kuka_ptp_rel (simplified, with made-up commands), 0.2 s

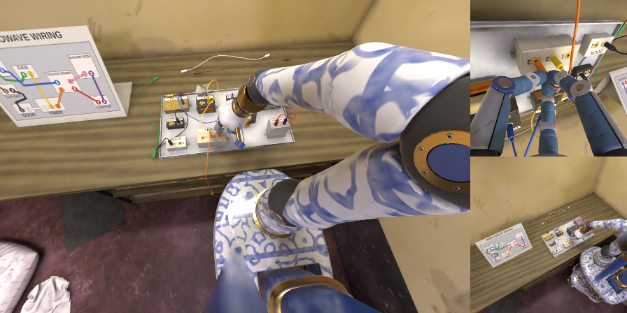R joints -37 -13 -23 144 34 34 -79, 337 158 942, 20 45 -87, 36 79 50, 0, tips 0 -12 146, 6 2 149, -5 2 149. Torso joints 455. Base. Head -7 66. Camera -1 144 1456, 41 -5 -91, -12 -99 0

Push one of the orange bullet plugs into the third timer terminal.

PTP_REL {A1 -0.03, A2 0.06, A3 -0.10, A4 0.13, A5 0.17, A6 -0.11, A7 -0.26}
